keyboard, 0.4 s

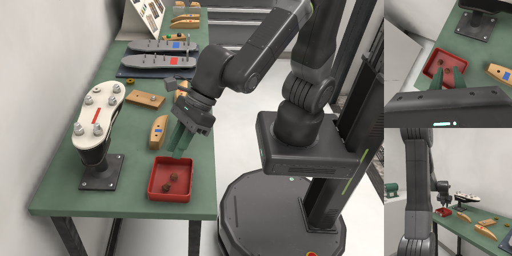R -33 509 510, -43 82 -38, -48 15 86, 23. Base. Camera 595, 1 65 76, 100 -2 0

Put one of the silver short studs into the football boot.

> a21 r31 w80 k4 e18 l5 z5
